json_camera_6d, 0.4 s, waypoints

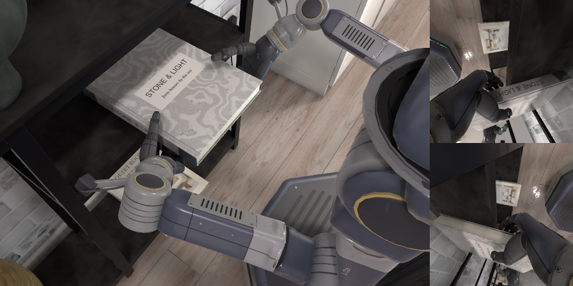R 4 -167 817, -94 27 -19, -1 54 84, 56, tips 15 12 124, 22 83 126, 4 82 125, -12 83 122, -28 85 109. L -114 -28 729, 2 -84 54, 1 -54 -84, 57, tips 15 -11 124, 21 -84 125, 4 -82 126, -13 -82 122, -28 -81 109. Camera 1189, 0 -54 -84
{"right": {"position": [0.004, -0.167, 0.817], "rotation": [-0.331, -0.795, 0.507, -0.011, 0.541, 0.841], "gripper": 0.056, "thumb": [0.015, 0.012, 0.124], "index": [0.022, 0.083, 0.126], "middle": [0.004, 0.082, 0.125], "ring": [-0.012, 0.083, 0.122], "little": [-0.028, 0.085, 0.109]}, "left": {"position": [-0.114, -0.028, 0.729], "rotation": [-1.000, -0.018, 0.000, 0.010, -0.540, -0.842], "gripper": 0.057, "thumb": [0.015, -0.011, 0.124], "index": [0.021, -0.084, 0.125], "middle": [0.004, -0.082, 0.126], "ring": [-0.013, -0.082, 0.122], "little": [-0.028, -0.081, 0.109]}}

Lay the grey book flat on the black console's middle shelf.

{"right": {"position": [0.004, -0.167, 0.818], "rotation": [-0.330, -0.795, 0.509, -0.009, 0.542, 0.840], "gripper": 0.057, "thumb": [0.015, 0.011, 0.124], "index": [0.021, 0.083, 0.126], "middle": [0.004, 0.084, 0.125], "ring": [-0.013, 0.084, 0.121], "little": [-0.027, 0.085, 0.109]}, "left": {"position": [-0.114, -0.028, 0.729], "rotation": [-1.000, -0.022, 0.001, 0.011, -0.540, -0.842], "gripper": 0.057, "thumb": [0.015, -0.010, 0.124], "index": [0.021, -0.083, 0.125], "middle": [0.004, -0.083, 0.126], "ring": [-0.013, -0.084, 0.122], "little": [-0.027, -0.084, 0.108]}}
